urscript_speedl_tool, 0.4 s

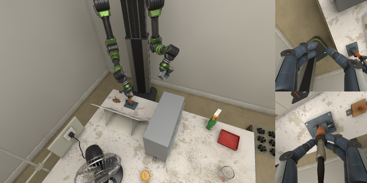R -174 995 844, 0 100 0, -72 0 69, 21, tips 0 -21 145, 12 18 145, -12 16 145. L 140 834 887, 0 100 1, -83 0 -56, 23, tips 0 20 145, 12 -19 146, -12 -19 146. Base. Camera 1915, -7 74 66, 100 10 0

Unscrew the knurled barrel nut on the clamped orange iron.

speedl(in_tool([-0.002, 0.001, 0.001, -0.02, 0.01, -1.01]), a=5) # right
rq_move(244) # right
set_thumb([0.000, 0.000, 0.000]) # right
set_index([0.000, 0.000, 0.000]) # right
set_middle([0.000, 0.000, 0.000]) # right
speedl(in_tool([0.000, -0.001, 0.000, 0.00, 0.00, 0.00]), a=5) # left
rq_move(209) # left
set_thumb([0.000, 0.000, 0.000]) # left
set_index([0.000, 0.000, 0.000]) # left
set_middle([0.000, 0.000, 0.000]) # left
set_base([0.000, 0.000, 0.000])
